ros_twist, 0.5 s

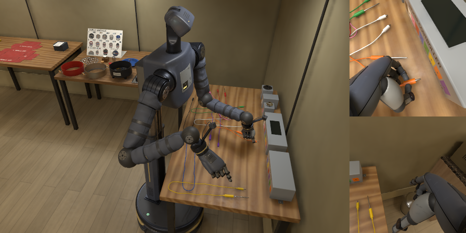R 440 -350 1144, 14 31 -94, 91 -42 0, 72, tips 15 -12 123, 15 106 124, 6 44 74, -10 40 66, -22 39 59. L 500 195 884, 41 -23 -88, 30 -88 37, 1, tips 18 -35 106, 18 -57 108, 7 -45 64, -10 -43 57, -22 -41 52. Base. Camera 622 -1138 2032, -36 71 -60, 90 44 -1

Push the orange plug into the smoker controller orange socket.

right_twist: {linear: {x: 0.000, y: 0.000, z: 0.000}, angular: {x: 0.00, y: 0.00, z: 0.00}}
right_gripper: {position: 0.072}
right_thumb: {thumb_x: 0.000, thumb_y: 0.000, thumb_z: 0.000}
right_index: {index_x: 0.000, index_y: 0.000, index_z: 0.000}
right_middle: {middle_x: 0.000, middle_y: 0.000, middle_z: 0.000}
right_ring: {ring_x: 0.000, ring_y: 0.000, ring_z: 0.000}
right_little: {little_x: 0.000, little_y: 0.000, little_z: 0.000}
left_twist: {linear: {x: 0.064, y: 0.017, z: -0.006}, angular: {x: -0.01, y: 0.02, z: 0.08}}
left_gripper: {position: 0.000}
left_thumb: {thumb_x: 0.000, thumb_y: 0.000, thumb_z: 0.000}
left_index: {index_x: 0.000, index_y: 0.000, index_z: 0.000}
left_middle: {middle_x: 0.000, middle_y: 0.000, middle_z: 0.000}
left_ring: {ring_x: 0.000, ring_y: 0.000, ring_z: 0.000}
left_little: {little_x: 0.000, little_y: 0.000, little_z: 0.000}
cmd_vel: {linear: {x: 0.000, y: 0.000}, angular: {z: 0.000}}
